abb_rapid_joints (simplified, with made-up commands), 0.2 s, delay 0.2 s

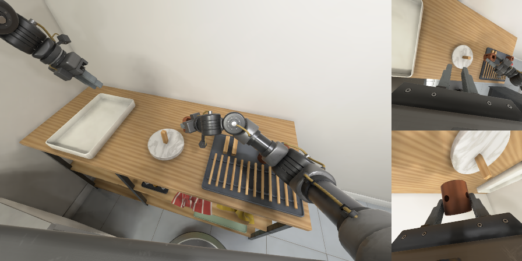R joints 49 7 -57 88 -42 -53 -101, 617 84 184, 58 48 -66, -57 82 9, 57. L joints 125 56 -123 85 -62 29 117, 593 426 392, 27 -36 -89, -19 -93 32, 24. Torso joints 855. Base. Camera 127 7 726, 64 6 -77, 9 -100 0
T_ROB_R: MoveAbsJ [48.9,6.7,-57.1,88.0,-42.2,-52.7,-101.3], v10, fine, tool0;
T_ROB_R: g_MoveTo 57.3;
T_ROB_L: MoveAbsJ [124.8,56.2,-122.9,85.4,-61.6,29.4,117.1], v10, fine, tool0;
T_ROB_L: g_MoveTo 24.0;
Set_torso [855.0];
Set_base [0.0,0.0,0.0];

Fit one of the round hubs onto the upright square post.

T_ROB_R: MoveAbsJ [55.4,-3.3,-63.7,68.8,-37.4,-27.9,-122.2], v400, fine, tool0;
T_ROB_R: g_MoveTo 47.4;
